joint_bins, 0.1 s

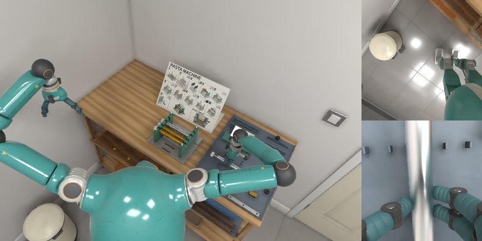R joints 87 117 -96 124 -80 66 58, 286 -457 58, -5 3 -100, -81 59 6, 18, tips 0 -17 144, 12 18 146, -12 18 146. L joints 150 93 -98 102 -52 115 -46, 331 329 408, 0 0 -100, 0 -100 0, 126, tips 0 75 145, 12 -74 147, -12 -74 147. Torso joints 469. Base. Camera -384 -96 1249, 63 -7 -78, -4 -100 6

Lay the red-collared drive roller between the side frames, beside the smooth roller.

134 127 139 126 138 144 130 7 128 128 128 128 128 128 128 128 128 128 128 128 128 128 128 128 255 128 128 128 128 128 128 128 128 128 128 128 128 128
